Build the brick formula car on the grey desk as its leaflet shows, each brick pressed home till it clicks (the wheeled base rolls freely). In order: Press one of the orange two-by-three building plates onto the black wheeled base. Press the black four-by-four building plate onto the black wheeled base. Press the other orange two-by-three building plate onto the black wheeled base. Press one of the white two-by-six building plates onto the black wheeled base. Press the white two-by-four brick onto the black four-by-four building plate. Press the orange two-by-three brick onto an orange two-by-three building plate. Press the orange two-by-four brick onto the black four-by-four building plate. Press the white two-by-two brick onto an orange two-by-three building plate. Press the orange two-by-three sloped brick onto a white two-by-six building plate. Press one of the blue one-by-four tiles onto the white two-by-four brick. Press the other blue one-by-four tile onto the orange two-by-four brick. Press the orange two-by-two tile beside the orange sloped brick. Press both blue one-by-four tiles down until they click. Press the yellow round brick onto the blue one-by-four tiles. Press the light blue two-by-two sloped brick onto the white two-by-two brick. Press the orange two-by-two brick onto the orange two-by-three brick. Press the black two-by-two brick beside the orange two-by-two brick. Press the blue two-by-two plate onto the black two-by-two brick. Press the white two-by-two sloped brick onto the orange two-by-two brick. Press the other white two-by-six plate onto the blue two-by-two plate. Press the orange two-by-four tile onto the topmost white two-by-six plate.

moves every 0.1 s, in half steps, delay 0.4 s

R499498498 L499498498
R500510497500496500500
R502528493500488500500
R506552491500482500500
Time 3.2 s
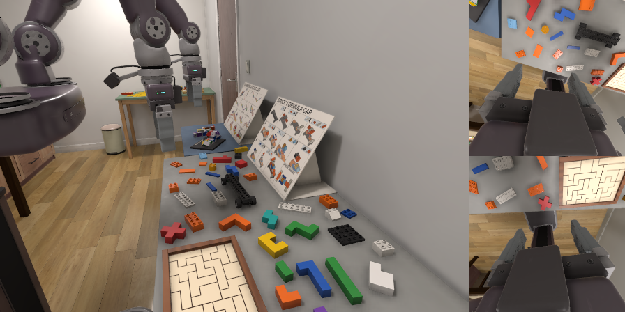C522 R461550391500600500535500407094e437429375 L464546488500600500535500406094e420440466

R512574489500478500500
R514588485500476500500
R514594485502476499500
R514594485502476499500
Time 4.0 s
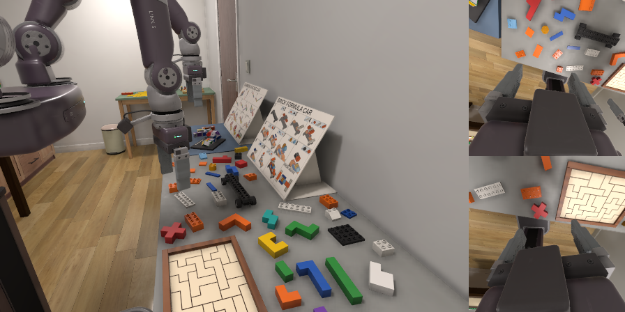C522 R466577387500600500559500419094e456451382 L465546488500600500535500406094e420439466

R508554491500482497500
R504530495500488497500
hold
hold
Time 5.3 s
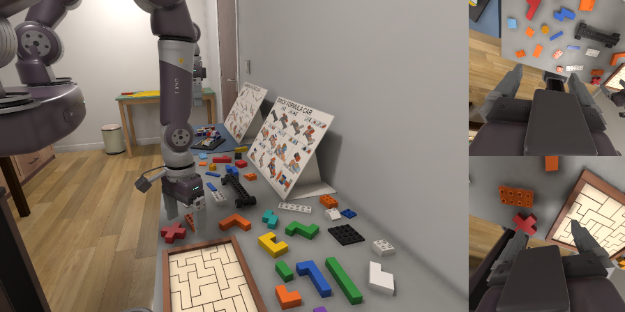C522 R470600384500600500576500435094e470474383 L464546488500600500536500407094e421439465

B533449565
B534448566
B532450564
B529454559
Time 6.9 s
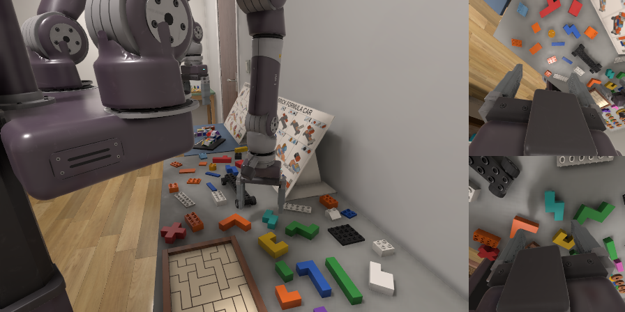C522 R517600399500600500597500475094e516474398 L466546491500600500573500431094e436439452

L496516491500514500500
L495536484500528500500
L493560475500534500500
L492580466500540500500
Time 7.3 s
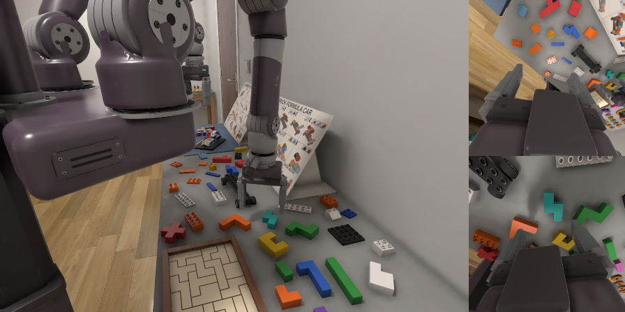C522 R517601399500600500597500475094e516474398 L467546491500600500573500431094e436439452

L490588460500542500500
L487590460500542500500
L488586461502542499500
L489584463502542499500
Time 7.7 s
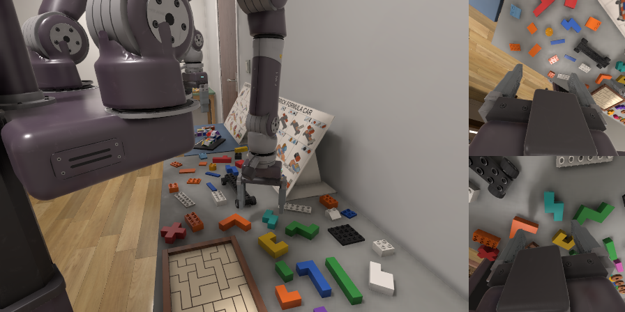C522 R517601399500600500597500475094e516474398 L466556487500600499557500418094e440445454

L489586463499542498500
L489590463499542498500
L491590464502542499500
L490586467502540499500
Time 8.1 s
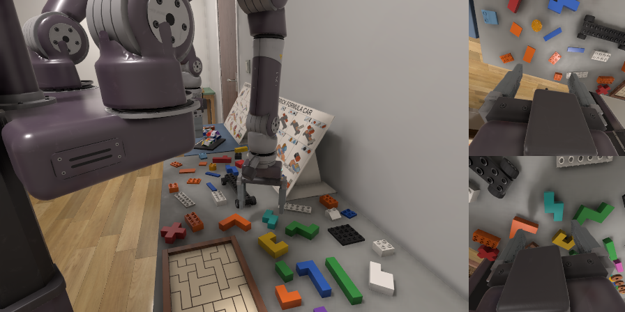C522 R517601399500600500597500475094e516474398 L464576478499600500527500404094e446457457

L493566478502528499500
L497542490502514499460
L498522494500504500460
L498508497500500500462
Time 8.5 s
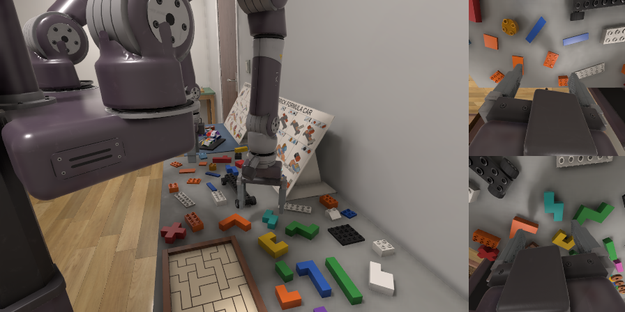C522 R517601399500600500597500475094e516474398 L461597471499600499494499400094e451473460

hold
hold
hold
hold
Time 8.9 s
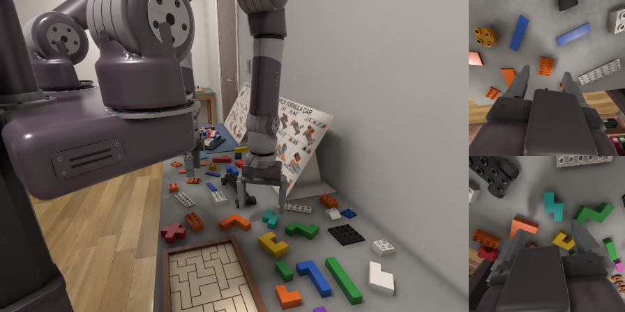C522 R517601399500600500597500475094e516474398 L461605468499600499484499401044e452479460

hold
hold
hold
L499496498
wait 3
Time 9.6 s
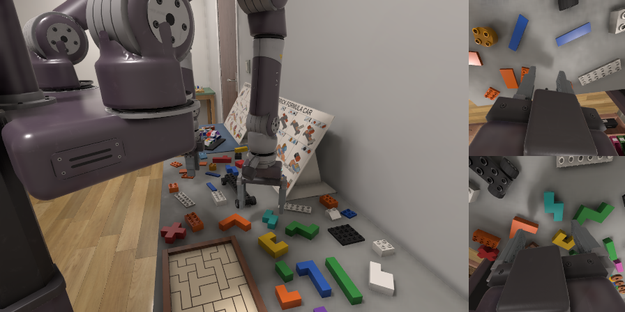C522 R517601399500600500597500475094e516474398 L461606468500600500484500401044e452479460

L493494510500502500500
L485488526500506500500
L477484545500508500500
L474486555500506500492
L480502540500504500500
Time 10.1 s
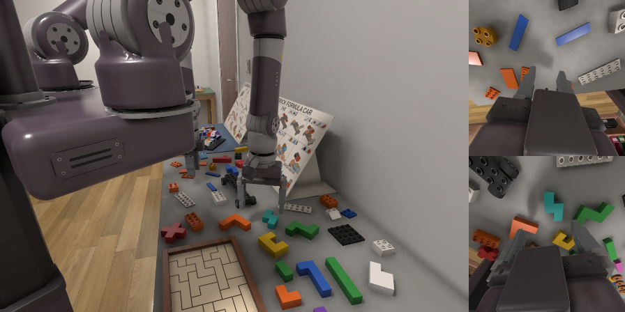C522 R517601399500600500597500475094e516474398 L461605469500600500484500401044e452479461

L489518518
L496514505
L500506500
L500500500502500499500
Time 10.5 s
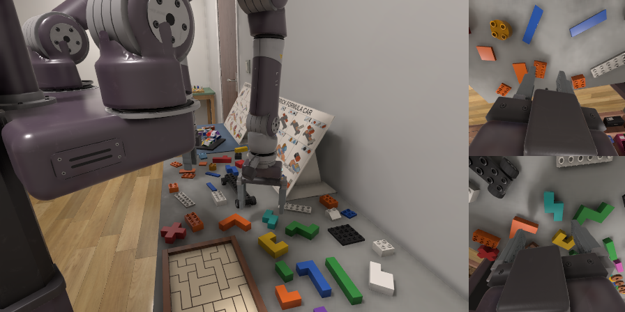C522 R517601399500600500597500475094e516474398 L456603479500600499480499402036e446478466

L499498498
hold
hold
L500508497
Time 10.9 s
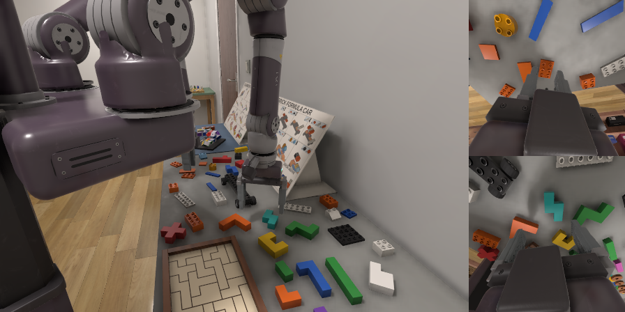C522 R517601399500600500597500475094e516474398 L455606480500600499479499402036e445480467

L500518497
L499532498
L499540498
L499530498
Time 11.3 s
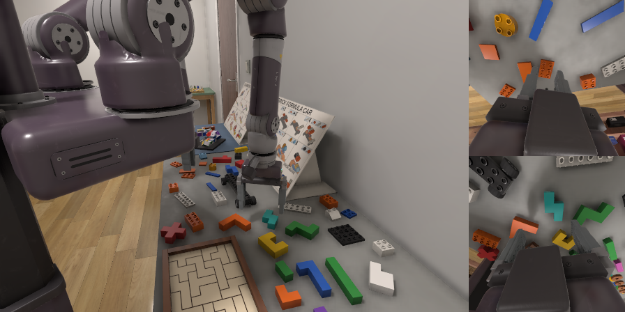C522 R517601399500600500597500475094e516474398 L455606480500600500479500402036e445481467

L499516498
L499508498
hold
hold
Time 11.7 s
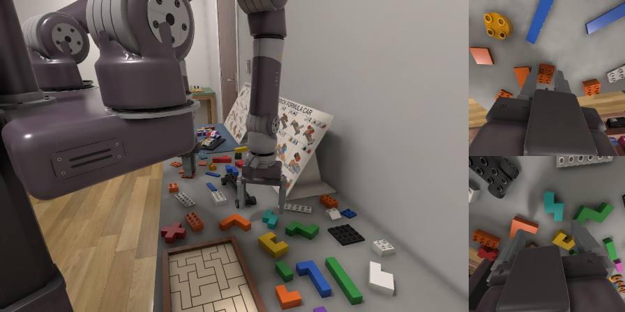C522 R517601399500600500597500475094e516474398 L455613480500600499479499402036e446488468

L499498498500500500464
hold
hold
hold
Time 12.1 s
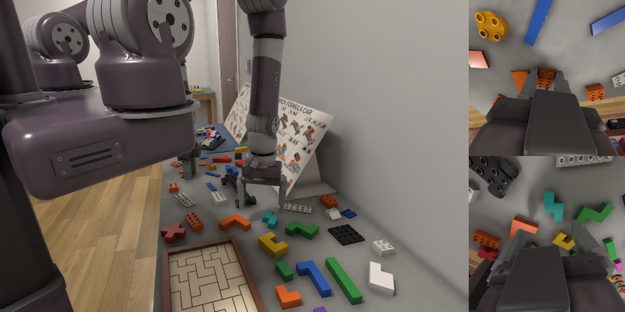C522 R517601399500600500597500475094e516474398 L455615480500600500479500402036e446490468

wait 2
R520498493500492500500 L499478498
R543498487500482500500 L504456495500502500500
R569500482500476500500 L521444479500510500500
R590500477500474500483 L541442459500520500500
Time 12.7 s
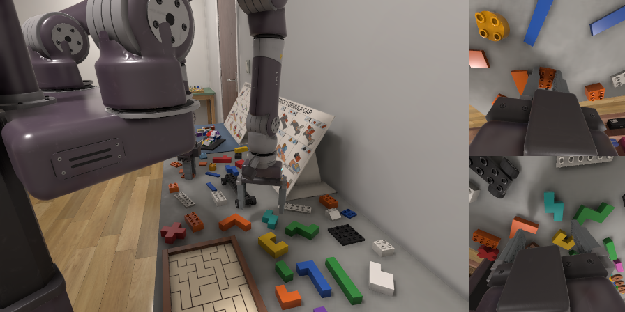C522 R517601399500600500597500475094e516474398 L455615480500600500479499402031e446490468

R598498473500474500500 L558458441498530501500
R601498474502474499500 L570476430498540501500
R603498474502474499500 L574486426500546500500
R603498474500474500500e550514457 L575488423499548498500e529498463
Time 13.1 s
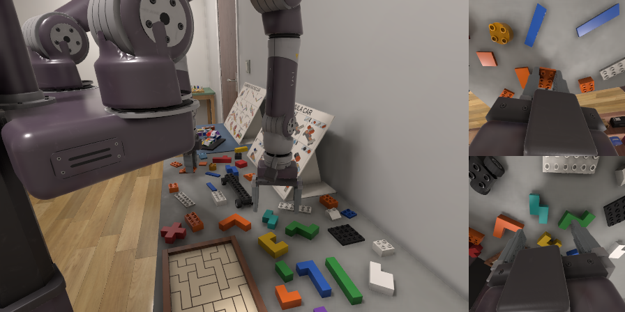C522 R531601396500600500600500491079e526474390 L460604476500600500471500404031e449479464

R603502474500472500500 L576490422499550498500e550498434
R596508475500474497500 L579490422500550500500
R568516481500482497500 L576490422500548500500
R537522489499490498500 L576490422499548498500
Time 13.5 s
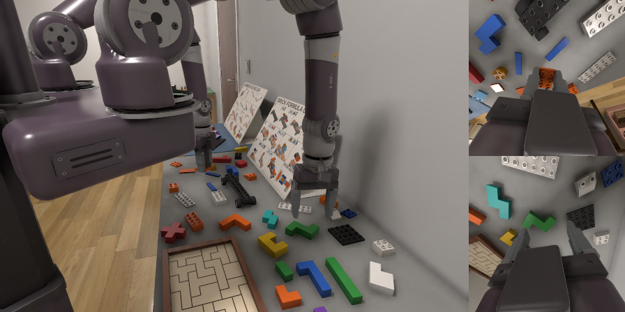C522 R551601391499600500600501509077e534476382 L474601463499600500446500416031e458476454

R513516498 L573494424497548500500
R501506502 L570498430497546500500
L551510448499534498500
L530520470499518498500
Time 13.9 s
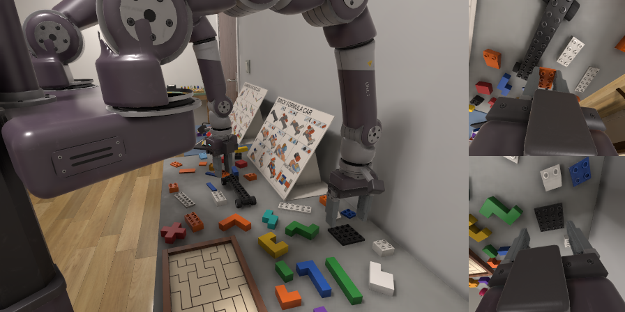C522 R570604386499600500597501526077e543484374 L493598444499600501416500445031e471475435

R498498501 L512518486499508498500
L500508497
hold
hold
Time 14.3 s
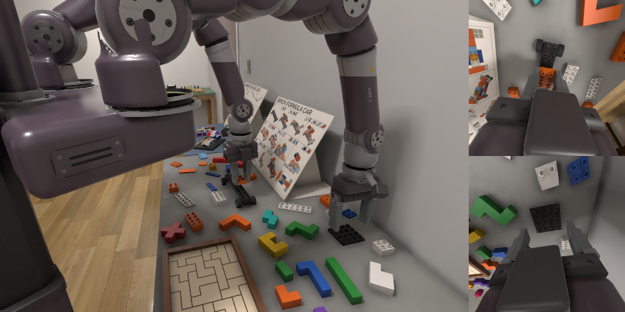C522 R571606386500600500597501526077e543485374 L505600432499600500405499468031e476480425

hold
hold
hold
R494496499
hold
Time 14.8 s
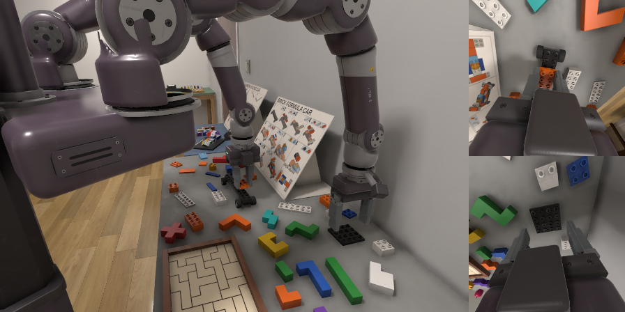C522 R571606386500600500597500526077e543485374 L505602432499600500405499469031e476481425

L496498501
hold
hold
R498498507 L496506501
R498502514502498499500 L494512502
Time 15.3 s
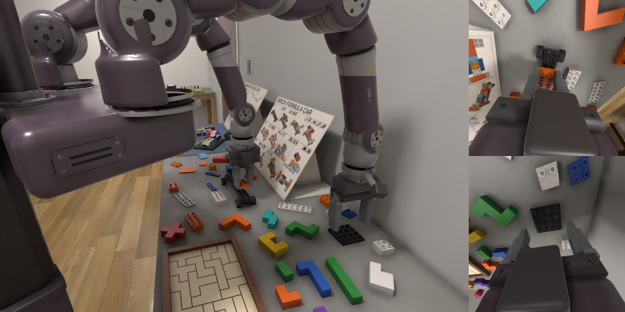C522 R570605386500600500597500526077e543485374 L505602432499600500405499469031e476481425

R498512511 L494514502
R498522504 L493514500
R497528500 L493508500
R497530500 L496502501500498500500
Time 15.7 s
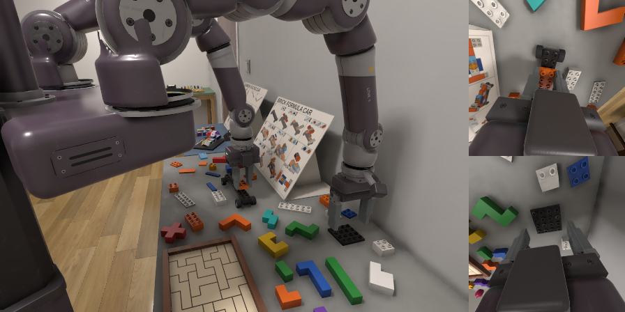C522 R570606387500600500596500526077e543485375 L505603432499600500405499469031e476483426

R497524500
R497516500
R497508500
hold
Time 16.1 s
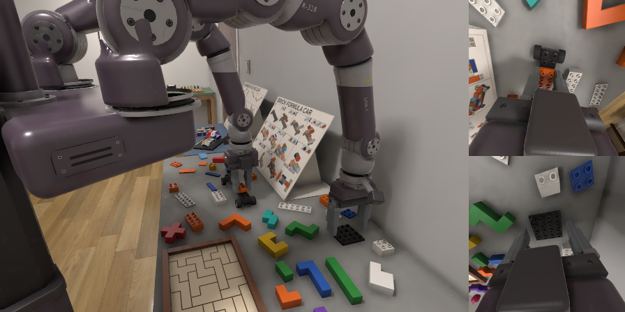C522 R570612388500600500596500527077e543492375 L504605433499600500405499469031e476484426

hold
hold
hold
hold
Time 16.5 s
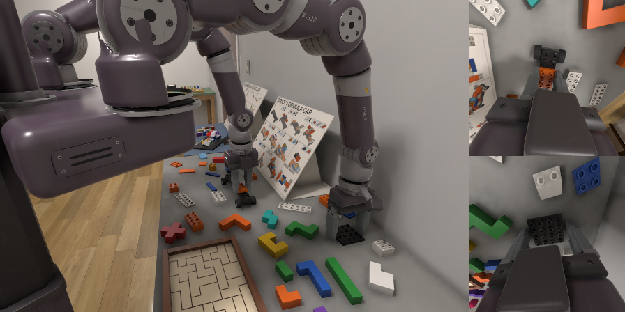C522 R570615388500600500596500527077e543494375 L504605433499600500405499469031e476484426

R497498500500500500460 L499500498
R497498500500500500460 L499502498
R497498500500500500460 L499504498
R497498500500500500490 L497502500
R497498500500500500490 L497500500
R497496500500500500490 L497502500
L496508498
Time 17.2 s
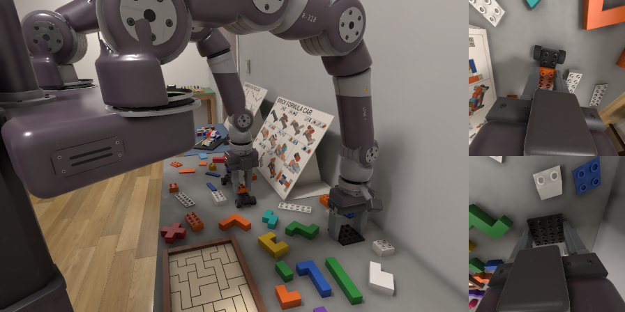C522 R570615388500600500596500527063e543494375 L504606432499600500405499469031e476485426

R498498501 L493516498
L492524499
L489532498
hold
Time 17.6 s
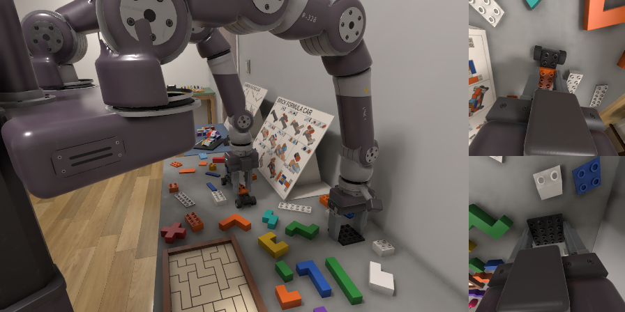C522 R570615388500600500596500527063e543494375 L504606432499600500405499469031e476486426

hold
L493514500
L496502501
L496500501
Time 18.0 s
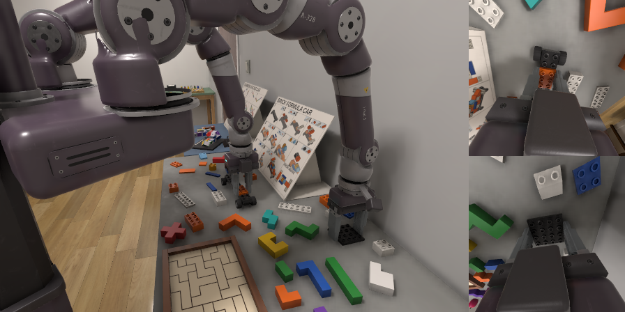C522 R570615388500600500596500527063e543495375 L504607432500600500405500469031e476487426

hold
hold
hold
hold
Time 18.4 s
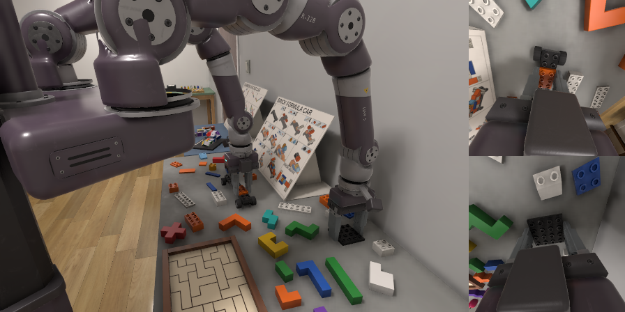C522 R571615388500600500596500527063e543494375 L504607432500600500405500469031e476486426

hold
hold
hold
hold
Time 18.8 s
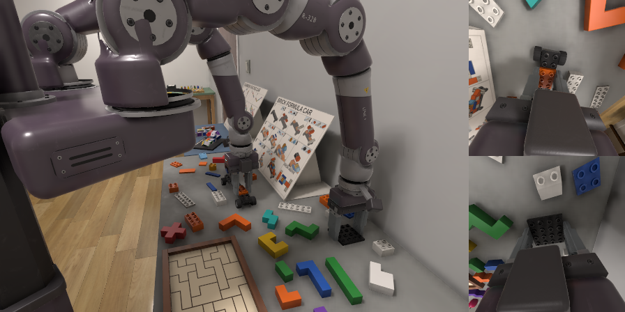C522 R570615388500600500596500527063e543494375 L504607432500600500405500468031e476486426

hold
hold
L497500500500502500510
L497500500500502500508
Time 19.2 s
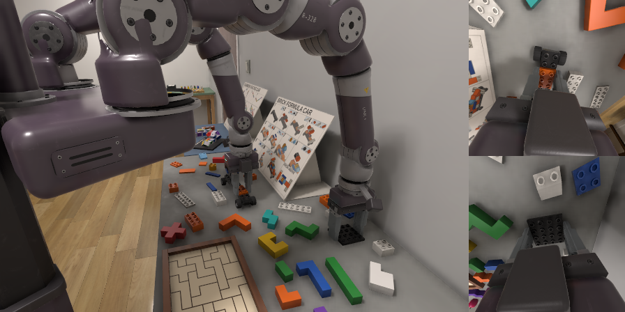C522 R570615388500600500596500527063e543494375 L504607432500600500405500468031e476486426

L498498501500500500500
L498498501
hold
hold
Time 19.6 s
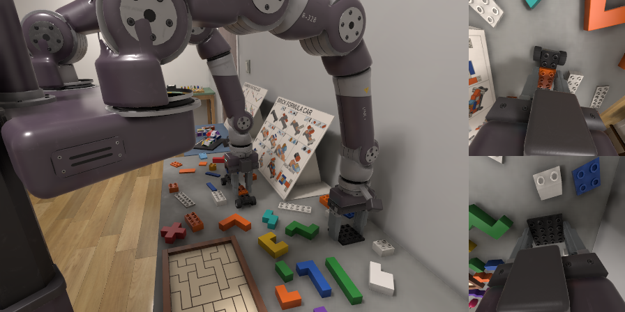C522 R570615388500600500596500527063e543494375 L504608432500600500405500469040e476486426

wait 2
R497478500 L496480501
R494456502 L490464507500498500500
R476442518 L469466531500494500500
R452444536 L446480558500490500506
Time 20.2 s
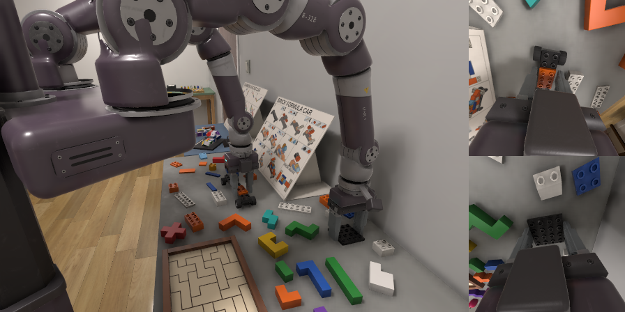C522 R570615388500600500596500527063e543494375 L504608432500600500405500469039e476486426

R434460555 L434490575500488500500
R422478566498498501500 L429498579500486500500
R416488569 L429502579500484500500
R416492569501498502500 L430502576500486500500
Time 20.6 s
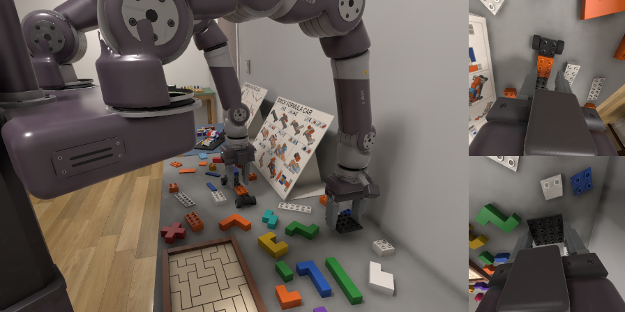C522 R565604392500600500596499527063e540483379 L498601439500600500406500465045e473479431

R416494569501498502500 L428500574501486502500
R415492570 L428500577501484502500
R415492570501498502500 L429502579501484502500
R415492570501496502500 L429502579501486502500
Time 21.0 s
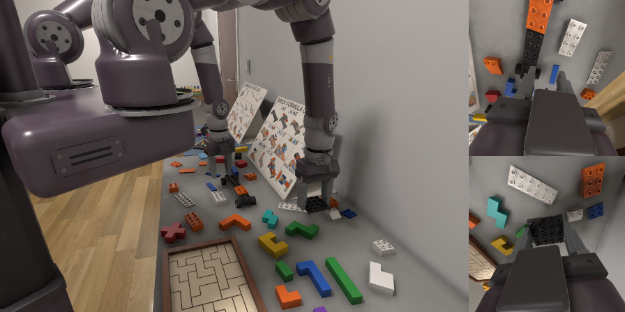C522 R548601407500600500596500528063e530478392 L483602456500600499411500455045e465477446

R415492570 L429502579503486500500
R416492571500498500500 L429502579503484500500
R416494571 L428502577501484502500
R418494570503498500500 L430502576501486502500
